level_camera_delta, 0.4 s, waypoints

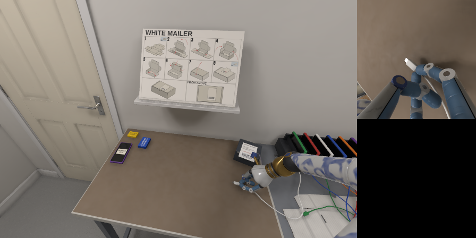R 293 684 421, -54 83 17, 79 56 -24, 13, tips 0 28 100, 7 3 144, -6 4 144. Base. Camera 719, 0 60 80, 100 0 0

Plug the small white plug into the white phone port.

R499494500500500500487t500500501i495500498m504499498
